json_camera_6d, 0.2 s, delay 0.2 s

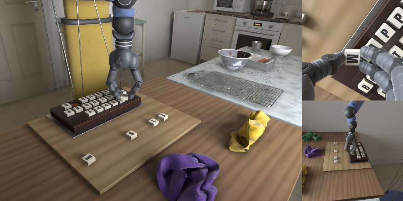R -103 -28 877, -3 89 45, -98 -11 14, 24, tips 0 -24 177, 15 22 179, -15 23 178. Base. Camera 475, 4 -89 -46
{"arm": {"position": [-0.103, -0.028, 0.877], "rotation": [-0.175, 0.438, -0.882, -0.984, -0.110, 0.141], "gripper": 0.024, "thumb": [0.000, -0.024, 0.177], "index": [0.015, 0.022, 0.179], "middle": [-0.015, 0.023, 0.178]}, "base": [0.000, 0.000, 0.000]}

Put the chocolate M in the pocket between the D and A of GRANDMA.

{"arm": {"position": [-0.147, -0.027, 0.873], "rotation": [-0.850, 0.210, -0.484, -0.526, -0.402, 0.749], "gripper": 0.009, "thumb": [0.000, -0.019, 0.175], "index": [0.015, 0.018, 0.177], "middle": [-0.015, 0.019, 0.177]}, "base": [0.000, 0.000, 0.000]}
